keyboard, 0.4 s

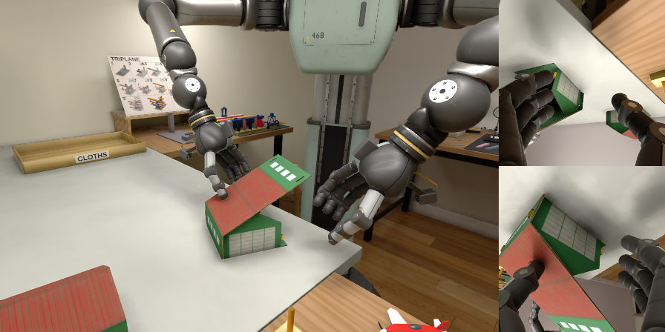R -34 259 608, 43 85 -31, 36 16 92, 85, tips 0 -52 145, 23 51 147, 0 50 146, -23 50 147. L 141 237 428, -56 82 12, -13 6 -99, 66, tips 0 44 145, 23 -40 147, 0 -40 147, -23 -40 147. Base. Camera 1139, 0 33 94, 100 -1 0

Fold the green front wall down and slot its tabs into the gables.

R> a1 x15 L> a27 r69 w1 i3 q7 l20 x1 thumb 0 5 0 index 0 -4 0 middle 0 -3 0 ring 0 -3 0
